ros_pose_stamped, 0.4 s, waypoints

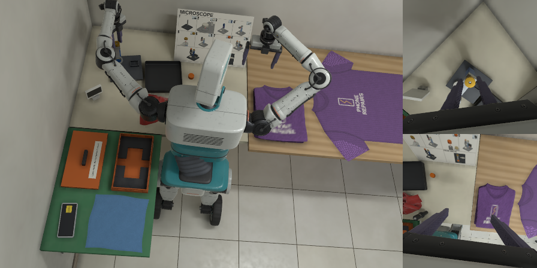R 377 -227 362, 0 0 -100, 0 -100 0, 128. L 556 498 161, 0 0 -100, 86 -52 0, 42. Base. Camera -817 94 1789, 48 -5 -88, 8 -99 10
right_pose: {position: {x: 0.3766, y: -0.2272, z: 0.3623}, orientation: {x: -1.000, y: 0.000, z: 0.000, w: 0.000}}
right_gripper: {position: 0.1280}
left_pose: {position: {x: 0.5563, y: 0.4976, z: 0.1610}, orientation: {x: 0.871, y: 0.491, z: -0.002, w: 0.001}}
left_gripper: {position: 0.0419}
base: {forward: 0.0000, left: 0.0000, turn_left: 0.000}

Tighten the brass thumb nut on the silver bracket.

right_pose: {position: {x: 0.3767, y: -0.2272, z: 0.3622}, orientation: {x: -1.000, y: 0.000, z: 0.000, w: 0.000}}
left_pose: {position: {x: 0.5565, y: 0.4976, z: 0.1620}, orientation: {x: 0.606, y: 0.796, z: 0.000, w: 0.001}}
base: {forward: -0.0001, left: 0.0000, turn_left: 0.000}
